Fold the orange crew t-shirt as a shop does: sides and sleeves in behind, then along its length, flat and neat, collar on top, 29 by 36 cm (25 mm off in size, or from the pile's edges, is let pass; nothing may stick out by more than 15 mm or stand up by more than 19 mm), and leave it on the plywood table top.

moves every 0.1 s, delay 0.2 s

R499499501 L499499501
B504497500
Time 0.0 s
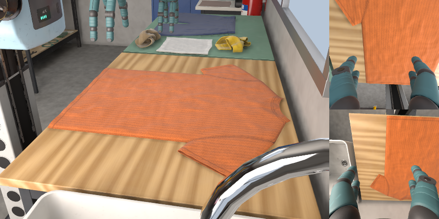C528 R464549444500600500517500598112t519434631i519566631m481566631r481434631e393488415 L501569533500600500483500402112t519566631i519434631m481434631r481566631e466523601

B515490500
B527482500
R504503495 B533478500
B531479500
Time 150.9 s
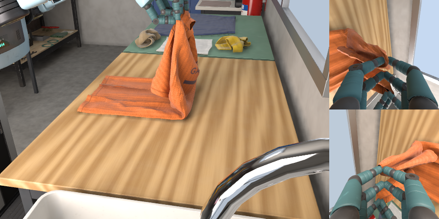C528 R504553487570571499429570501000t519490629i519504627m481505627r481495627e398538461 L511554515564571471565430470000t519511629i519494627m481495627r481505627e425537583

B542500500
B539500500
B532500500
B522500501
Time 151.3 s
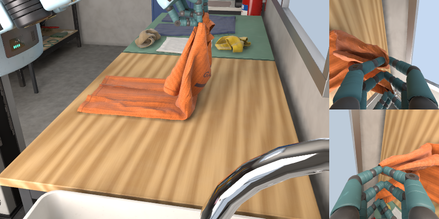C528 R523555482569572499428569501000t519490629i519504627m481505627r481495627e417538457 L530555510563572471566431470000t519511629i519494627m481495627r481505627e444537578

R494497501 B510500501
L495497501
hold
hold
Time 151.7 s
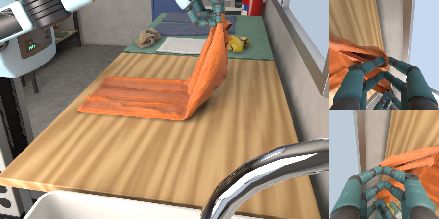C528 R531554481569572499428569501000t519490629i519504627m481505627r481495627e423538455 L538555509563572471565431470000t519511629i519494627m481495627r481505627e450536578

hold
hold
hold
hold
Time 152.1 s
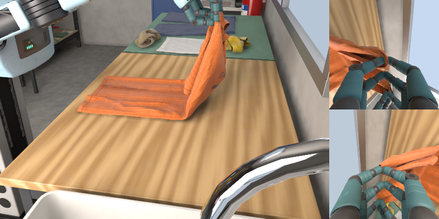C528 R530554481569572499428569501000t519490629i519504627m481505627r481495627e423538456 L537554509563572471565431470000t519511629i519494627m481495627r481505627e450537577

hold
hold
hold
hold
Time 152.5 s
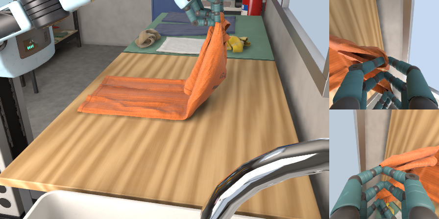C528 R530554481569572499428569501000t519490629i519504627m481505627r481495627e423538456 L537554509563572471565431470000t519511629i519494627m481495627r481505627e450537577

hold
hold
hold
hold
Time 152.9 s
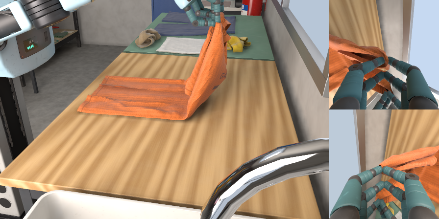C528 R530554481569572499428569501000t519490629i519504627m481505627r481495627e423538456 L537554509563572471565431470000t519511629i519494627m481495627r481505627e450537577

hold
hold
R496499501 L496499501 B501500500
R495499501 L495499501 B502500500
R494500501 L495500502 B504500500
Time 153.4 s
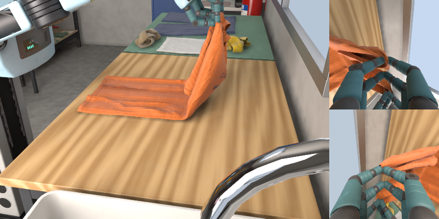C528 R530554481569572499428569501000t519490629i519504627m481505627r481495627e423538456 L537554509563572471565431470000t519511629i519494627m481495627r481505627e450537577

R494500501 L494500501 B504500500
R493500501 L493500501 B505500500
R491499501 L491499502 B506500500
R490499501 L490499503 B507500500
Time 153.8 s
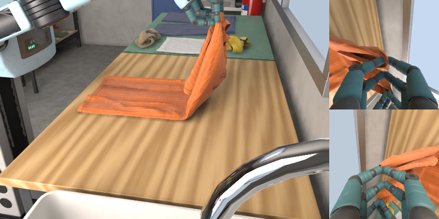C528 R530554481569572499428569501000t519490629i519504627m481505627r481495627e424538453 L538554509563572471565431470000t519511629i519494627m481495627r481505627e452536579

R490500502 L489500502 B507500500
R489500502 L488500502 B508500500
R487499503 L487499503 B509500500
R486499502 L487499503 B510500500
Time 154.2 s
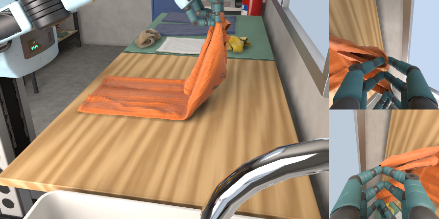C528 R530554481569572499428569501000t519490629i519504627m481505627r481495627e426537449 L537554509563572471565430470000t519511629i519494627m481495627r481505627e455535582

R486499503 L486499503 B511500500
R485499503 L485499503 B512500499
R484500503 L484499503 B512500499
R483500503 L483500504 B512500500
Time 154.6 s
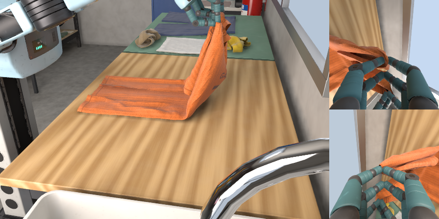C528 R531554481570572499428570501000t519490629i519504627m481505627r481495627e429537444 L538554509563572471565430470000t519511629i519494627m481495627r481505627e460534585

R482499504 L482499504 B513500500
R481499504 L481499504 B514500500
R482500504 L482499504 B514500500
R481500503 L481500504 B515500500
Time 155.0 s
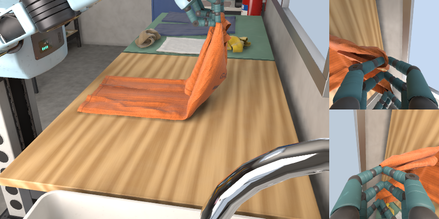C528 R530554481570572499428570501000t519490629i519504627m481505627r481495627e432536439 L537554509563572471565430470000t519511629i519494627m481495627r481505627e465533589

R480499504 L480499504 B515500500
R479499504 L479499504 B516500500
R479499505 L479499504 B516500500
R479499504 L479500505 B516500499
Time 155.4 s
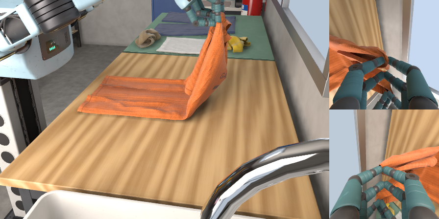C528 R531554481570572499428570501000t519490629i519504627m481505627r481495627e436535433 L538554509563572471565430470000t519511629i519494627m481495627r481505627e470532592

R479500504 L479500505 B516500499
R478499504 L478499505 B517500500
R478499505 L478499504 B517500500
R478500505 L478500505 B517500500
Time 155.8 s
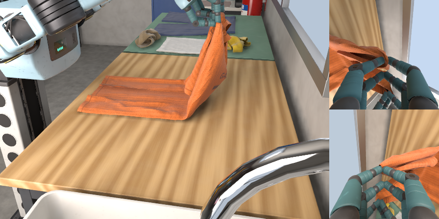C528 R530554480570572499428570501000t519490629i519504627m481505627r481495627e440534428 L537554509563572471565430470000t519511629i519494627m481495627r481505627e476531595

R478500505 L478500504 B517500500
R477499504 L477499505 B517500500
R477499504 L478499504 B517500500
R478499504 L478499504e494495508 B517500500
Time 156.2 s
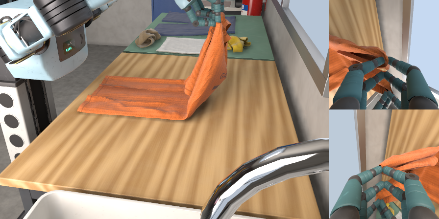C528 R531554481570572499428570501000t519490629i519504627m481505627r481495627e445534424 L538554509563572471565430470000t519511629i519494627m481495627r481505627e482531597

R478500505 L478500504 B517500499
R479500505e493495496 L478500505 B517500499
R479499504 L478499505 B516500500
R479499504 L479499505 B516500500
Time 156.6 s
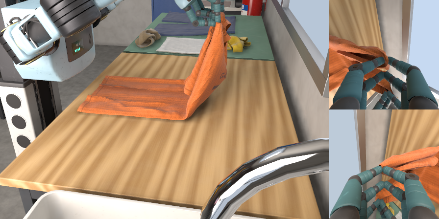C528 R530554480570572499428570501000t519490629i519504627m481505627r481495627e449533420 L537554508563572470565430469000t519511629i519494627m481495627r481505627e488529598

R478499505 L479499504 B516500500
R479500504 L480499504 B516500500
R481500504 L481500504 B515500500
R481499504 L481500504 B514500500
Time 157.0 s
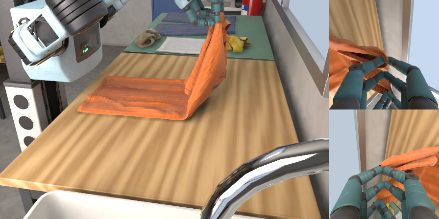C528 R530554480570572499428570501000t519490629i519504627m481505627r481495627e454532417 L537554509563572470565430470000t519511629i519494627m481495627r481505627e493528599

R481499504 L481500504 B514500500
R481499504 L481499504 B514500500
R483500503 L483499503 B513500499
R484500503 L484500503 B512500499
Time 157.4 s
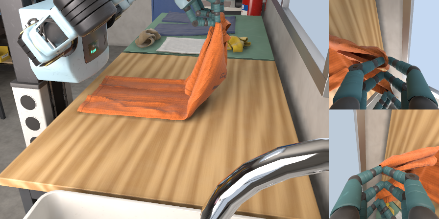C528 R530554480570572499428570501000t519490629i519504627m481505627r481495627e458531414 L537554509563572470565430470000t519511629i519494627m481495627r481505627e498528600

R484499503 L484499503 B511500500
R485499503 L484499503 B511500500
R486499503 L486499503 B510500500
R488500503 L487500503 B510500500
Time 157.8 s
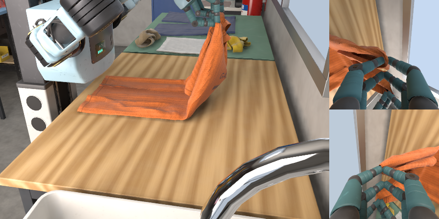C528 R530554480570572499428570501000t519490629i519504627m481505627r481495627e461530412 L537554509563572470565430469000t519511629i519494627m481495627r481505627e502527600

R488500503 L488500503 B509500500
R489500503 L489499502 B508500500
R490499502 L490499502 B507500500
R490499502 L490499502 B506500500
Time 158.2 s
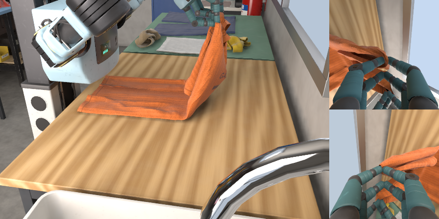C528 R530554480569572499428569501000t519490629i519504627m481505627r481495627e465530411 L537554509563572471565431469000t519511629i519494627m481495627r481505627e505527600

R492499501 L492500502 B505500500
R493500501 L493500501 B504500500
R494500501 L494500501 B504500500
R495500501 L495499501
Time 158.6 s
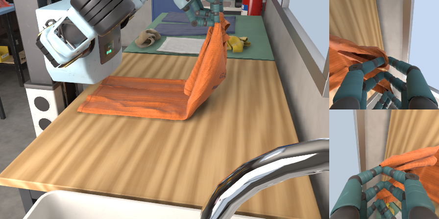C528 R530554480570572499428570501000t519490629i519504627m481505627r481495627e466530410 L537554509563572470565431469000t519511629i519494627m481495627r481505627e507527600

B502500500
R497499501 L497499500
hold
hold
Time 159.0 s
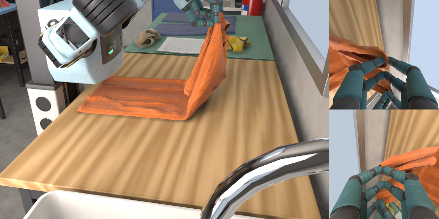C528 R529554480569572499428569501000t519490629i519504627m481505627r481495627e467529410 L537554509563572471565431469000t519511629i519494627m481495627r481505627e508526600

hold
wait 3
R505502499 L505502499
R511505498 L510505499
R517508496 L516508498500499501500
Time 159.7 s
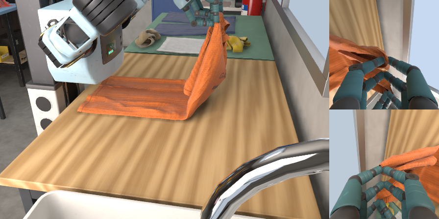C528 R529554480569572499428569501000t519490629i519504627m481505627r481495627e467530410 L537554509563572471565431469000t519511629i519494627m481495627r481505627e508527600

R520509495500501501500 L520509497
R521510495 L522510496
R522511495500501501500 L523511496501500501500
R524513494 L524513497501499501500
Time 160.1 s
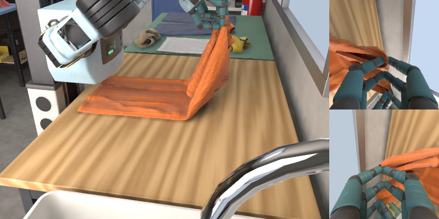C528 R536557479569573499427569502000t519490629i519504627m481505627r481495627e469532411 L543557507562573471566432470000t519511629i519494627m481495627r481505627e510529599

R525514493500501501500 L525514497501499501500
R525517492500501502500 L526516497501499501500
R525519491500501502500 L526519497501498502500
R525521491500502503500 L526521498501498502500
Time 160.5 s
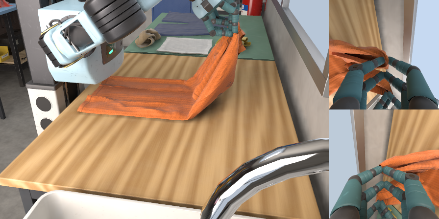C528 R544562476567574498426567503000t519490629i519504627m481505627r481495627e472535411 L552562506561574473568433469000t519511629i519494627m481495627r481505627e513532596

R524522490500503503500 L526522499501497503500
R523523490500503503500 L525524501501497503500e507508492
R521526489500503503500 L525525502501497503500
R520526488500503504500e508509504 L524526503501497503500
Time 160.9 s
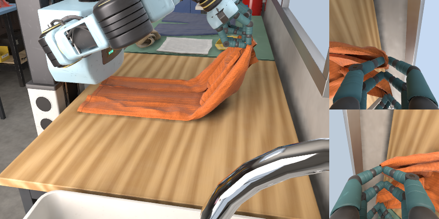C528 R554570473564577496424564505000t519490629i519504627m481505627r481495627e476539412 L561570505559577476571436470000t519510629i519494627m481495627r481505627e516535593

R520527487500503504500 L523527503501497503500
R519527486500504504500 L522527504501496504500
R518527486500504504500 L522527505501496504500
R516526486500504503500 L520527506501496503500
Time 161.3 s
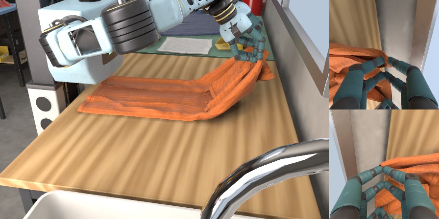C528 R561579468560580494421560508000t519490629i519504627m481505627r481495627e479542414 L570579505557580479575440472000t519510629i519494627m481495627r481505627e518539590

R515526486500504503500 L519527506501496503500
R514526487500504503500 L517526505501496503500
R513525488501504503500 L517525505501496503500
R512525489501504503500 L515524505501496503500
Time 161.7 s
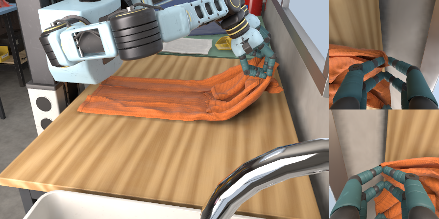C528 R567589463556583492418557512000t519490629i519504627m481505627r481495627e481547415 L578589507554583483579444475000t519510629i519494628m481495627r481505627e521543588

R511523490501504503500 L514523505501496503500
R509522491500503503500 L512521504501497503500
R508520492500503503500 L511520504501497502500
R507518492 L509518503500498502500
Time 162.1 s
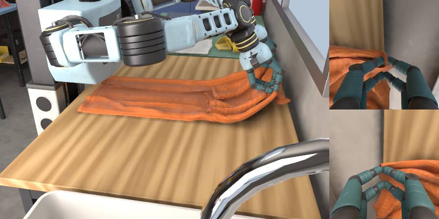C528 R572598459552585490417553516000t519490629i519504627m481505627r481495627e484550416 L584598509551585487582447478000t518510629i519494628m481495627r481505627e522547585

R507515493500502502500 L508515502500498502500
L505510502
R501504499 L502504501
hold
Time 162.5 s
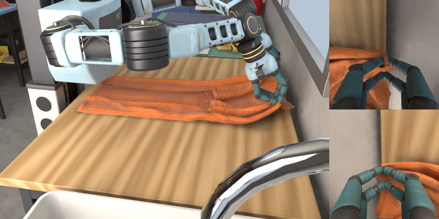C528 R574604456549586489416551519000t519490629i519504627m481505627r481495627e485553417 L587604510549586488584450480000t518510629i519494628m481495627r481505627e523549583

hold
hold
hold
hold
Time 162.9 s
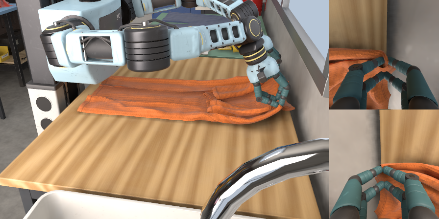C528 R575605456549587489415550519000t519490629i519504627m481505627r481495627e485553418 L588605510549587488584450480000t518510629i519494628m481495627r481505627e523550583

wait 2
R502505499501501501500 L502504500501500501500
R505511498501501503500 L506510499501500503500
R509517498501500505500 L509517499501500505500
R511520498501500506500 L511521499501500506500
R511521498501500507500 L511522499501500507500
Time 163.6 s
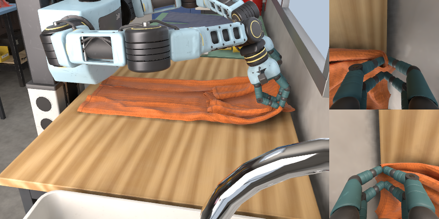C528 R576607456547588489415548520000t519490629i519504627m481505627r481495627e487555420 L589607509547588489585452480000t518510629i519494628m481495627r481505627e524552580

R510521498502500508500 L510521498501500508500
R508519498502500508500 L508519498502500508500
R506516499502500507500m500473481 L506515498502500507500
R503510499t500516492i500480489m500480488r500521488 L503510499t500483492i500522487m500520488r500480488
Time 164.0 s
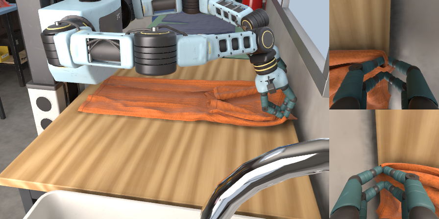C528 R580615455538592491410539521000t519490629i519505627m481505627r481495627e491559426 L593615509538592491590461479000t518510629i519494628m481495627r481505627e525557573

R501504500500500502500t500503499i500499499m500498499r500502499 Lt500497499i500503499m500502499r500498499
Rt500493502i500512504m500512504r500489504 Lt500506502i500490503m500489504r500511504
Rt500492502i500514504m500513503r500488503 L499498501t500508502i500487504m500487504r500513504
Rt500491502i500515504m500511503r500489503 Lt500509502i500486503m500489503r500511503
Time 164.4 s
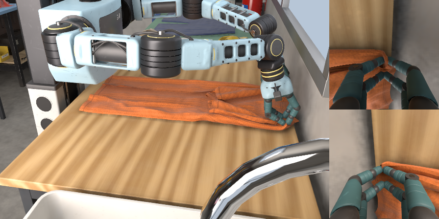C528 R581619454533594492408534521000t519490629i519505627m481506628r481494628e492561429 L594619508533594492591466478001t518511629i519493628m481494628r481506628e525559570

Rt500496501i500508502 Lt500505501i500492502
Ri500503500 Lt500501500i500498500
Rt500496500i500504500m500505500r500495500 Lt500503500i500497500m500495500r500505500
R498498500
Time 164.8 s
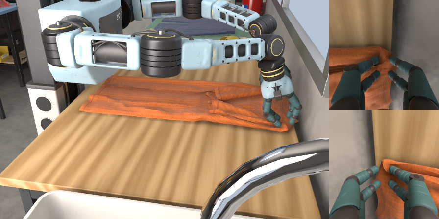C528 R581619454533594492408534521021t519482631i519518631m481517631r481483631e492561429 L594618508534594492591466478022t518519631i519481631m481483631r481517631e525558570

Rt500495500i500505500m500506500r500494500 Lt500505500i500495500m500494500r500506500
R498497500t500495500i500506500m500506500r500494500 L498498500t500505500i500494500m500494500r500506500
R499497500 L498497500
R499496501i500503500 L499495500i500497500
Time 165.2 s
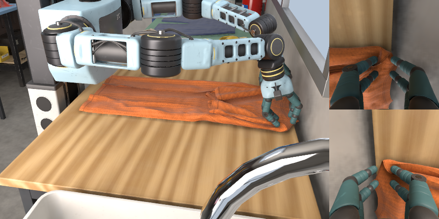C528 R581618454533594492408534521029t519477631i519522631m481522631r481478631e492560429 L594618508534594492591465478029t518523631i519478631m481478631r481522631e525558570

R499495501 L499495501
R498494500 L499494501
R498492500 L498493501
R497488500500498501500 L498489500500502501500
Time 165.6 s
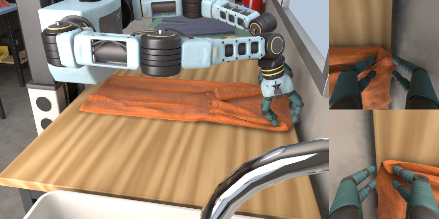C528 R581617454533594492408534521036t519474631i519526631m481526631r481474631e492560429 L594617508534594492591465478035t518526631i519474631m481474631r481526631e525558570

R496484500500497502500 L497486500501504502500
R494480499500495502500 L497483500502506502500
R492478499500494503500 L496481501502507502500
R489476497499493503500 L495480501502508503500
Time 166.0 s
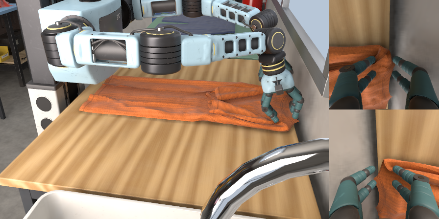C528 R581614454532594493408533520036t519474631i519526631m481526631r481474631e492559428 L594614508533594492591466476036t518526631i519474631m481474631r481526631e525557570

R485476496499493504500 L493480501502509503500
R481475494499492504500 L492480500502510503500
R476476493500492505500 L490479500502510503500
R471476492500491505500 L488480501503511504500
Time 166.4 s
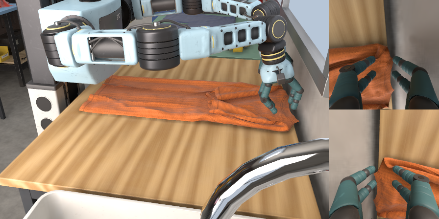C528 R577605453529596495405530511036t519474631i519526631m481526631r481474631e490554425 L593607509528596491589470466036t518526631i519474631m481474631r481526631e525553570

R466478490499491505500e484488478 L486481501503511504500
R462479488499491505500e480488475 L484482500503512504500
R457481487499491505500 L483483501503512504500
R453484486499490506500 L481485501503512504500
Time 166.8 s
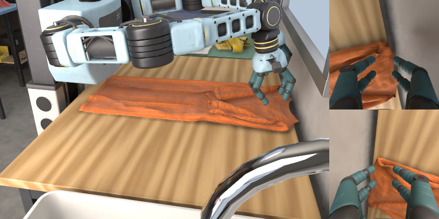C528 R567597451525597497403525500036t519474631i519526631m481526631r481474631e484550417 L589600509523597491585476453036t518526631i519474631m481474631r481526631e524550571

R450486485499490506500 L480486500503512505500
R446489484499490506500 L478488499503512505500
R444490483500490506500 L477490499503512505500
R442493482500490507500 L476492499504513504500
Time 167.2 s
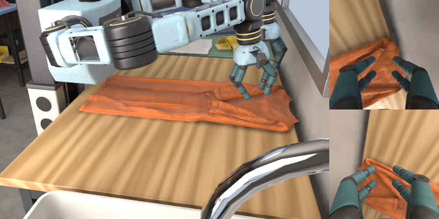C528 R551591446519598499402519489036t519474631i519526631m481526631r481474631e473548406 L582595509517598492578482440036t518526631i519474631m481474631r481526631e524548572

R441495482499490507500 L475494499503513504500
R441498483499490506500 L475495499503512504500e499494502
R442500483499490506500 L475497499503511504500
R443502484499491506500 L475498499503511504500
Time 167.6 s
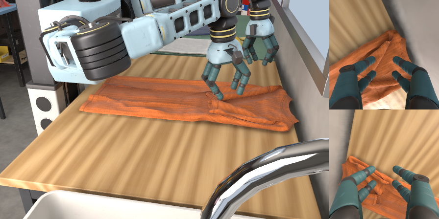C528 R533589441514599500403514478036t519474631i519526631m481526631r481474631e463549399 L575593508512599494570487429036t518526631i519474631m481474631r481526631e523547574

R445503484499492506500 L476500499503511504500
R448505486499492506500 L477501498502511504500
R451506487499492506500 L478502498502510504500
R455507488500493505500 L480502498502509504500
